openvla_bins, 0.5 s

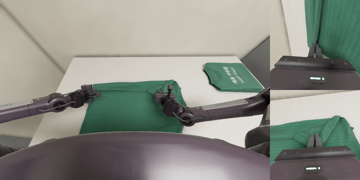R 178 9 650, 0 -39 92, 100 0 0, 4. L -293 2 669, 0 -23 97, 0 97 23, 3. Base. Head 0 58. Camera 601, 0 -53 -85

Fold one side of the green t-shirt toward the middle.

129 129 128 128 128 128 70 128 128 128 128 128 128 52 128 128 128 128 128
